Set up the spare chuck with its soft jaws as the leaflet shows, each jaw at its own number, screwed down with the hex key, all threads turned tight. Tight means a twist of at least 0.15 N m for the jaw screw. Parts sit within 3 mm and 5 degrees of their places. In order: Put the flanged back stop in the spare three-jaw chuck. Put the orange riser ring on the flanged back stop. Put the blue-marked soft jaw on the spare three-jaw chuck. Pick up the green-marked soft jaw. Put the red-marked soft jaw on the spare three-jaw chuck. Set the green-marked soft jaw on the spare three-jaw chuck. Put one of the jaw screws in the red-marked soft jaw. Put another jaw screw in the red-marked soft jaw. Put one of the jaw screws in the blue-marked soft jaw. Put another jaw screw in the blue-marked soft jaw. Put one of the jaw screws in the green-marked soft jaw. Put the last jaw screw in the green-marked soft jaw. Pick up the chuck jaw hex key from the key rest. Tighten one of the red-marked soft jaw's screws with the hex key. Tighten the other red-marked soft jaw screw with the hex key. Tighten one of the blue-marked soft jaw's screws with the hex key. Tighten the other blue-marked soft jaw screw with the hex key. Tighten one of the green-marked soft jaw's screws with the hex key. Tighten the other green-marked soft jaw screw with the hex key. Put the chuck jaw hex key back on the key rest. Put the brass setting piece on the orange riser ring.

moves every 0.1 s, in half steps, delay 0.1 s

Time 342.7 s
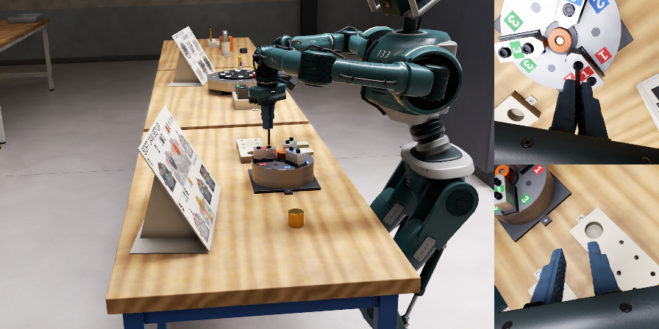C518 R516615789474577442409501541026e595577860 L514621721500600499430499429006e544563653

L497490497500406500500e503482503
L498488496500388500500e504478501
L498488496500384500500e504478501
L498488496500384500500e506478500
L501488496500384500500e506478500
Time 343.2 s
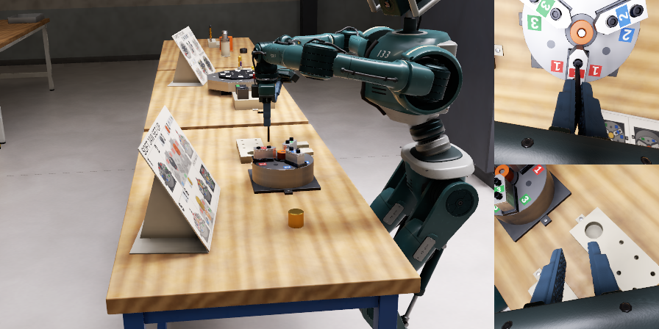C518 R516616789475577442409501541026e595577860 L513618720500600499533499406006e545558653

L503488497500382500500e507478498
L503490497500382500500e507478501
L503494497501384499500e506480503
L504498498500384500500
L504500498500384500500e506480503
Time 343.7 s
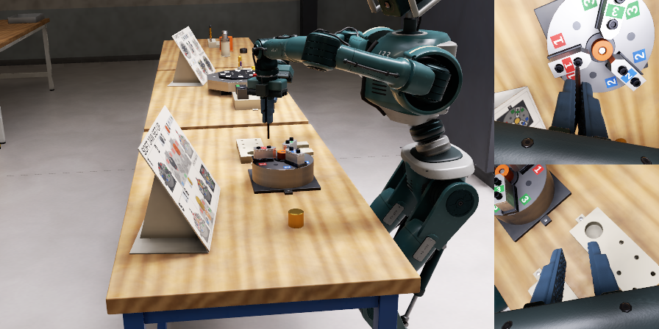C518 R516615789474577442409501541026e595577860 L514616719500600499599500487006e547553653

L504500498500384500500
L504498501500384500500e507476507
L504500501500382500500
L503500503500382500500e509474511
L503500503501384499500
